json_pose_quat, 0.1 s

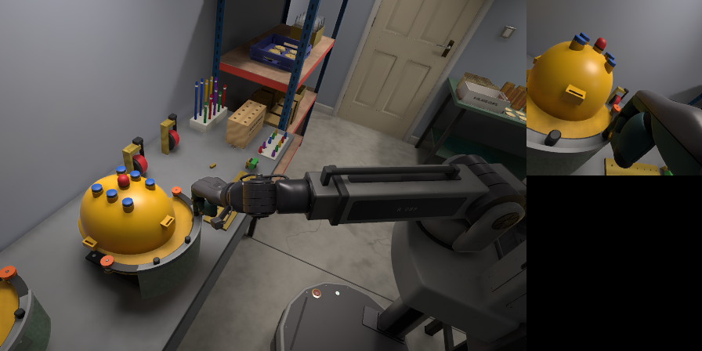R 652 222 197, 27 -4 -96, 91 -32 27, 0, tips 21 45 80, 18 51 120, 6 36 86, -9 32 78, -20 32 71. Base. Camera 395 671 782, 18 -74 -65, -91 -38 18
{"arm": {"position": [0.652, 0.222, 0.197], "rotation": [0.099, 0.807, 0.573, 0.100], "gripper": 0.000, "thumb": [0.021, 0.045, 0.080], "index": [0.018, 0.051, 0.120], "middle": [0.006, 0.036, 0.086], "ring": [-0.009, 0.032, 0.078], "little": [-0.020, 0.032, 0.071]}, "base": [0.000, 0.000, 0.000]}

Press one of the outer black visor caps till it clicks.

{"arm": {"position": [0.650, 0.221, 0.187], "rotation": [0.097, 0.807, 0.573, 0.099], "index": [0.018, 0.050, 0.119], "middle": [0.006, 0.036, 0.087], "ring": [-0.009, 0.031, 0.078], "little": [-0.019, 0.032, 0.072]}}
